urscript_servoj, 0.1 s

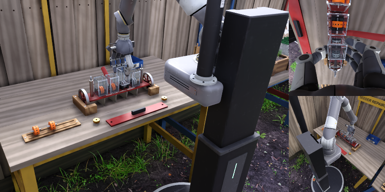R joints -40 40 -29 112 21 42 -24, 543 145 165, 1 0 -100, 100 8 1, 48, tips 0 -36 175, 30 34 178, 0 35 178, -30 34 178. Torso joints 899. Base. Camera -634 756 719, 74 -48 -47, -52 -85 4
servoj([-0.7046, 0.6994, -0.5014, 1.9480, 0.3655, 0.7280, -0.4264])
rq_move(175)
set_thumb([0.000, -0.036, 0.175])
set_index([0.030, 0.034, 0.178])
set_middle([0.000, 0.035, 0.178])
set_ring([-0.030, 0.034, 0.178])
set_torso([0.899])
set_base([0.000, 0.000, 0.0000])

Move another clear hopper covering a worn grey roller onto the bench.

servoj([-0.7269, 0.6561, -0.5294, 1.9522, 0.3177, 0.7744, -0.4121])
rq_move(200)
set_thumb([0.000, -0.025, 0.173])
set_index([0.030, 0.028, 0.177])
set_middle([0.000, 0.027, 0.176])
set_ring([-0.030, 0.029, 0.177])
set_base([0.000, 0.000, 0.0004])
